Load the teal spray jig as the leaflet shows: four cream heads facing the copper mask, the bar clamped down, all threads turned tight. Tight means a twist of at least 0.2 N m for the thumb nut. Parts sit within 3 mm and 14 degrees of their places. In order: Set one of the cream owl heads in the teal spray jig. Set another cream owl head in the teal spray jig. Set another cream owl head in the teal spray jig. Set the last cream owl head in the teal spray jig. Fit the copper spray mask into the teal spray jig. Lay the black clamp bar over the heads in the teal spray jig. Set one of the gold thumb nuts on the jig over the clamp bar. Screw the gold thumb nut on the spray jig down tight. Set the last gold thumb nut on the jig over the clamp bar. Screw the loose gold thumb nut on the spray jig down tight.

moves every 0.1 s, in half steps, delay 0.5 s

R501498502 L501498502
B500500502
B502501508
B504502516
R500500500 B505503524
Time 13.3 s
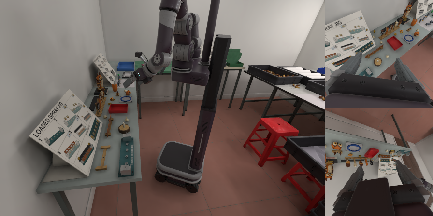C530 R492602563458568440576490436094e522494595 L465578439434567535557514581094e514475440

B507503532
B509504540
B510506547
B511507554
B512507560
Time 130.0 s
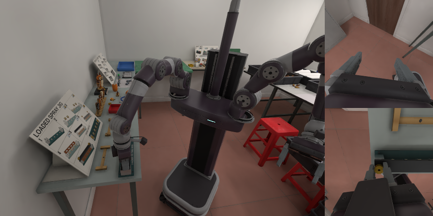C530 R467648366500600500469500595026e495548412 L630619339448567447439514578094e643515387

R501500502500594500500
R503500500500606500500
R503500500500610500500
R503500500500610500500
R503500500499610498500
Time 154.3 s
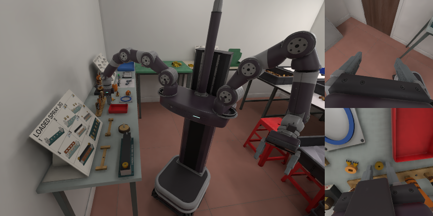C530 R400659528500600500515500401039e448555508 L612618347447567447440514578094e625515394

R500498500500500500461
hold
hold
hold
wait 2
R502476499
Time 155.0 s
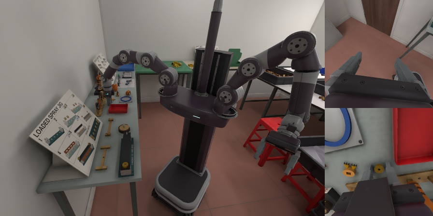C530 R400661528500600501514501401039e447557508 L612618347447567447440514578094e625515394

R502450496500496500500
R501418489500486503500
R498396478502474506500
R495386460505452509500
R494394443509428511500
R494426430511414514500
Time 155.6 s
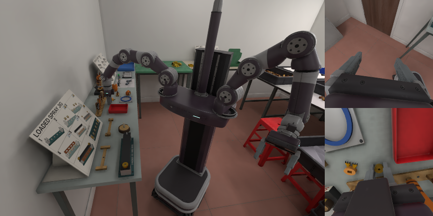C530 R400658528500600501514501401026e448556508 L612618347447567447440514578094e625515394

R494460424516406516500
R496482423517404514500
R499488423519404513500
R503490425520404512500
R507492424523404509500
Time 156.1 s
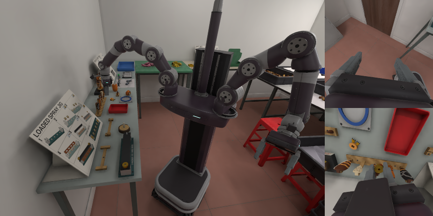C530 R399632518490599504555509417026e456535500 L612619347448567447439514578094e625515394

R513492424522404505500
R514494426523406499500
R515494428524406501500
R518494428525406502500
R522494430525406502500
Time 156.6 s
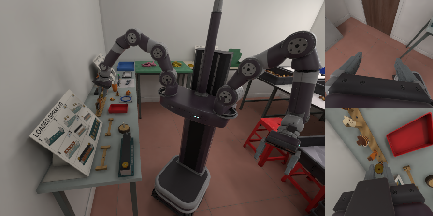C530 R399628498473596505596528493026e464526489 L612619347448567447439514578094e625515394

R525496433524406501500
R526496434524406501500
R529496435524406501500
R531498438527406501500
R534500438527406501500
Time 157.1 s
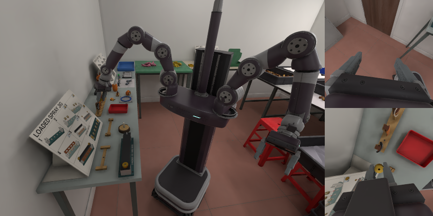C530 R403626478468595501562521575026e469522480 L612619347448567447439514578094e625515394

R536500439524406501500
R537498444524406501500
R541500446526406500500
R542500447523406499500
R543500449521404501500
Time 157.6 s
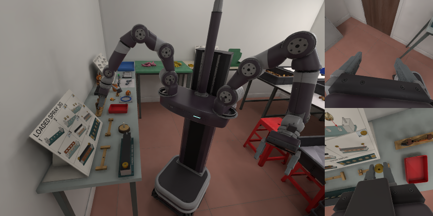C530 R411626461468595495480498598026e474519473 L612619347447567447439514578094e625515394

R543502451523404502500
R544502453522404505500
R547502456519406505500
R546502459518406506500
R548502460519404505500
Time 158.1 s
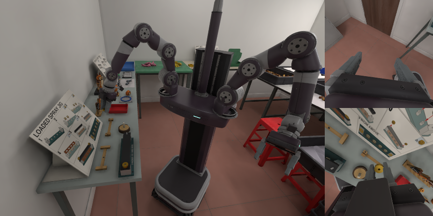C530 R422626446474596491412480543026e478517467 L612619347447567447439514578094e625515394

R549504465521404501500
R551504468520404496500
R553504469521404493500
R552504472519404492500
R553506477518404490500
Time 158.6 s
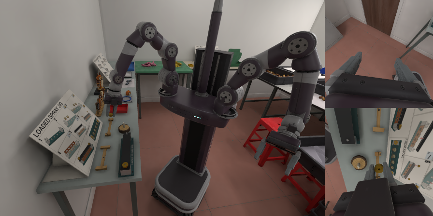C530 R434627434478597489415475454026e483516462 L612619347447567447439514578094e625515394

R553510479518406490500
R546522483514418491500
R538538487510434490500
R522544492505460493500
R507538499500484497500
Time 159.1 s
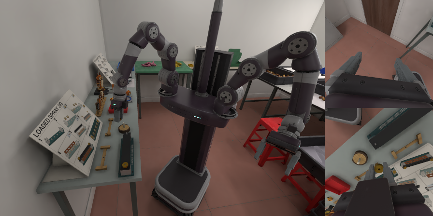C530 R448628426490599493485492401026e486516457 L612619347447567447439514578094e625515394

R503522503500496500500
hold
R501500502500500500500
hold
R498498501
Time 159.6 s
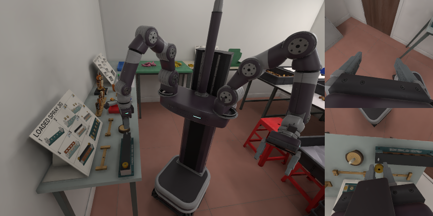C530 R458636422499600501542501409026e485520449 L612619347447567447439514578094e625515394

hold
hold
hold
hold
hold
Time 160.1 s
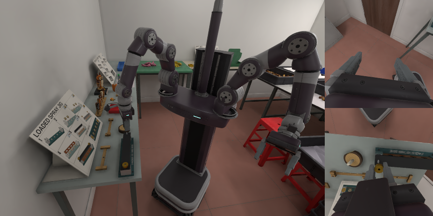C530 R458638422499600501543501410026e484522448 L612619347447567447439514578094e625515394

hold
R500504503
R500508503
R498508501
R498508501
R500508503
R500508503
R500508503
R500508503
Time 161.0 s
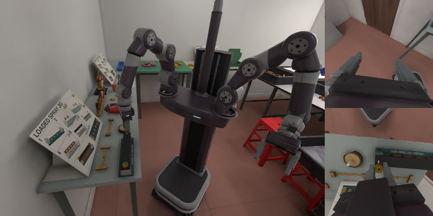C530 R458639422499600501543501410026e483522447 L612619347447567447439514578094e625515394

R500508503
R500508503
R500508503
R500508503
R500508503500500497500
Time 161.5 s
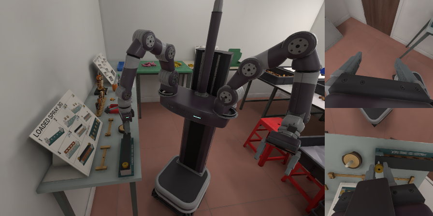C530 R458642422499600501543501410026e482524446 L612619347447567447439514578094e625515394

R498508501
R498508501500500500500
R500508503
R501508502
R500508500
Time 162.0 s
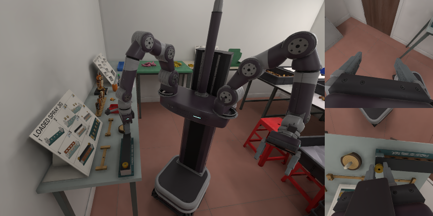C530 R458644423499600501543501410026e481525445 L612619347447567447439514578094e625515394

R500508503
R500512503
R498500501
hold
hold
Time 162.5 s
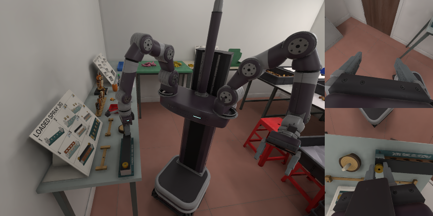C530 R458647422500600501543501410026e479527444 L612619347447567447439514578094e625515394

hold
hold
hold
R500500503500528500500
R500500503500556500500
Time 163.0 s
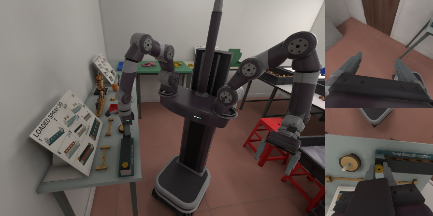C530 R458647422500600501543501410026e479527444 L612619347447567447439514578094e625515394

R500500503500580500500
R500500503500598500500
R500500503500606500500
R500500503500608500500
R500500503500608500500
R500500503498606501500
R498500504498606501500
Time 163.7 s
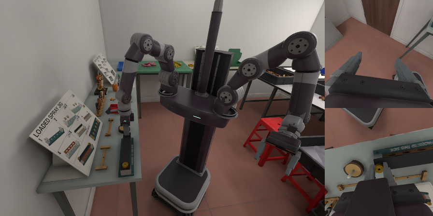C530 R458647422500600501507501400026e479527444 L612619347447567448439514578094e625515394

R498500504500608500500
R500500503500608500500
R501500504500608500500
R501500504500606500500
R501500504500606500500
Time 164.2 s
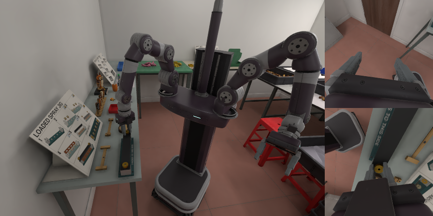C530 R458647422500600500420501440026e479527444 L612619347447567448439514578094e625515394

R501500504500608500500
R501500504500608500500
R501500504500606500500
R501500504500602500500
R501500504500578500500
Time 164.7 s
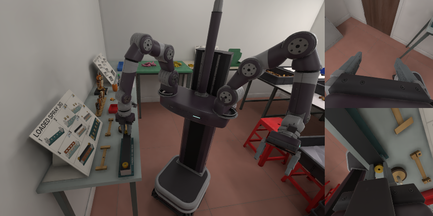C530 R457647422500600500407500536026e479527444 L612619347447567448439514578094e625515394

R503500503500550500500
R503500503500538500500
R503500503500536500500
R503500503500536500500
R503500503500540500500
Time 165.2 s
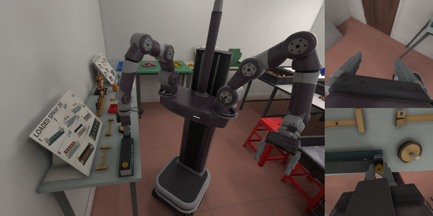C530 R457647422500600500479500598026e479527444 L612619347447567448440514578094e625515394

R503500503500564500500
R503500503500586500500
R501500502500574500500
R501500502500550500500
R501500502500538500500
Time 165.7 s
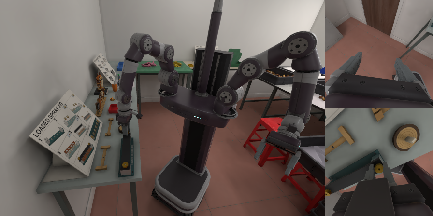C530 R457647422500600500520500598026e479527444 L612619347447567447440514578094e625515394

R501500502500536500500
R501500502500534500500
R501500502500538500500
R501500502500564500500
R501500502500592500500
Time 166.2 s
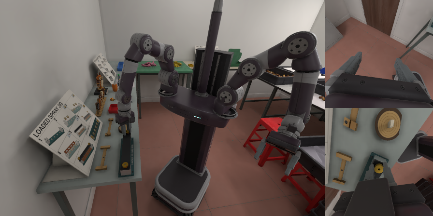C530 R457647423500600501572499570026e479527444 L612619347447567447440514578094e625515394

R501500502500604500500
R501500502498602501500
R501500502500572500500
R500500503500540500500
R500500503500524500500
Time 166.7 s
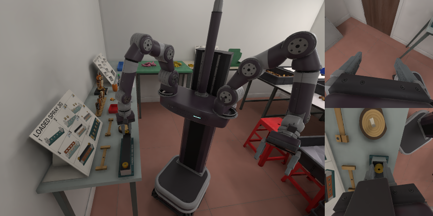C530 R457647423500600501594499534026e479527444 L612619347447567447439514578094e625515394

R498500501500520500500
R498500501500520500500
R498500501500520500500
R498500501500512500500
hold
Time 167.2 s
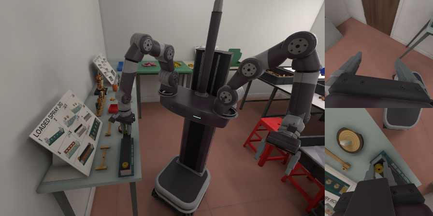C530 R458647423500600501592500461026e479527444 L612619347447567447439514578094e625515394

hold
R500500503500474500510
R500500503500444500509
R498500501500416500500
R500500500500398500500
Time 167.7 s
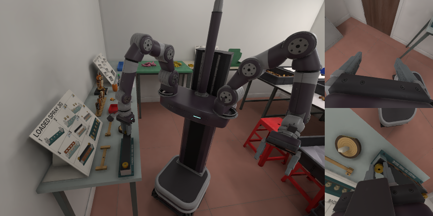C530 R458647423501600501584500446026e479527444 L612619347447567447439514578094e625515394

R501500502500392500500
R500498503500392500500
R498498501500392500500
R498500501500390500500
R501500502502390499500
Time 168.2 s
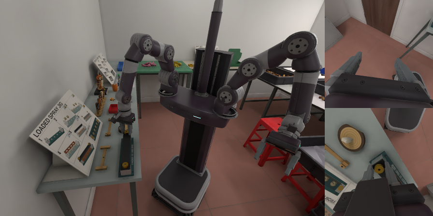C530 R457647423500600501598500481035e479528444 L612619347447567447439514578094e625515394

R501498502502390499500
R500498503500390500500
R500500503499392498500
R500500503502392499500
R498500501502390499500
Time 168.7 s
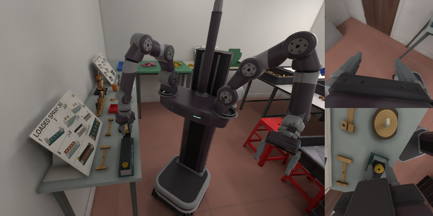C530 R457647422500600501567500574035e479528444 L612619347447567447439514578094e625515394

R500500500500390500500
R501498502500392500500
R500498503500392500500
R500498503500390500500
R500500503500390500500
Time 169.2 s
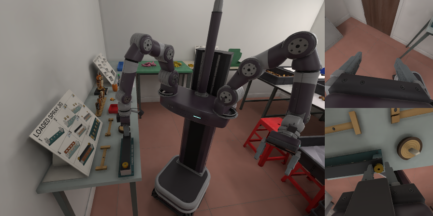C530 R458647423500600501471499596035e479527444 L612619347447567447439514578094e625515394

R498500501502390499500
R498500501502392499500
R500498500500392500500
R501498502500390500500
R500498503500390500500
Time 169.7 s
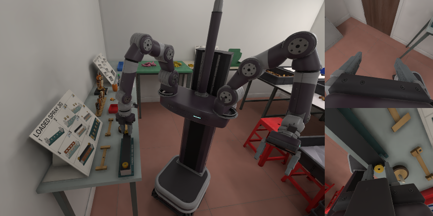C530 R458647423500600501403500525035e479527444 L612619347447567447439514578094e625515394

R498500501500390500500
R498500501500392500500
R500498503500392500500
R500498503499394498500
R500498500499408498500
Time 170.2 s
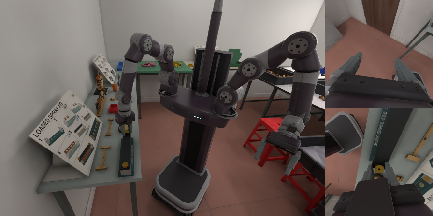C530 R458647422500600501429501430035e479527444 L612619347447567447439514578094e625515394

R500500500500434500465
R500500503500488500500
R500500503500542500500
R500500503500582500500
R500500503500602500500
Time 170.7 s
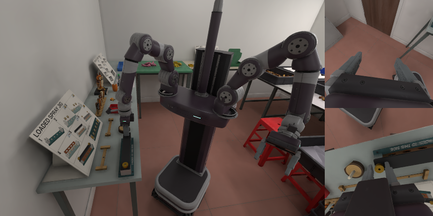C530 R458647423500600501513501401035e479527444 L612619347447567447439514578094e625515394

R500500503500608500500
R500500503500610500500
R500500503498610501500
R500500503498610501500
R500500503500610500500
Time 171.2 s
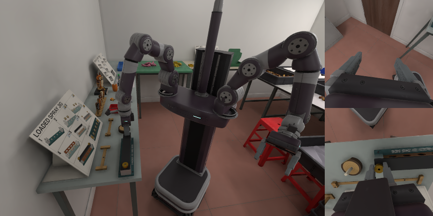C530 R458647422500600501528501404025e479527444 L612619347447567448439514578094e625515394

R500500503500610500500
R501500502500610500500
R501500502500610500500
R500500503500608500500
R500500503500610500500
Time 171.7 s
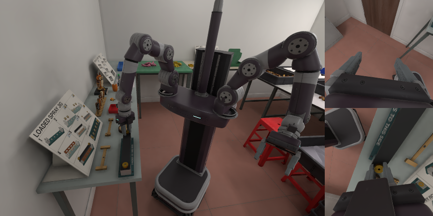C530 R457647422500600500425500434025e479527444 L612619347447567447439514578094e625515394

R500500503500610500500
R500500503500610500500
R500500503500610500500
R500500503500610500500
R500500503498610501500
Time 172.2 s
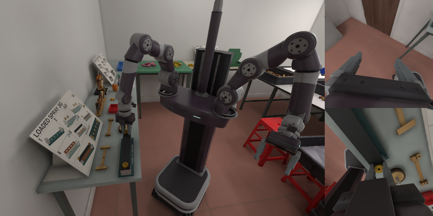C530 R458647422500600501405500530024e479527444 L612619347447567447439514578094e625515394

R500500503498610501500
R500500503500610500500
R500500503500608500500
R500500503500608500500
R500500503500610500500
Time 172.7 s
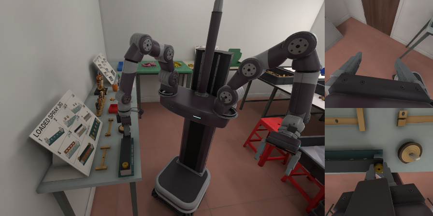C530 R458647422500600501477499597024e479528444 L612619347447567447439514578094e625515394

R500500503500610500500
R500500503501610502500
R500500503501610502500
R500500503498606501500
R501500504498592501500
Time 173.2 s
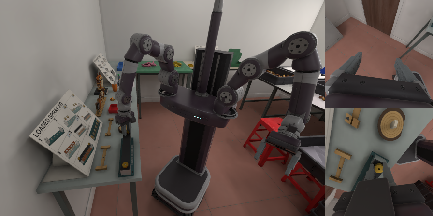C530 R458647422501600501571499570024e479528444 L612619347447567448439514578094e625515394

R501500504501572502500
R501500504500540500500
hold
hold
R501500504500472500511
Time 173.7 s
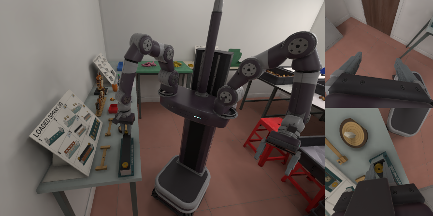C530 R457647422501600501597500475024e479528444 L612619347447567448440514578094e625515394

R501500504502440499500
R500498503500414500500
R498498501500398500500
R500500500500392500500
R500500500500390500500
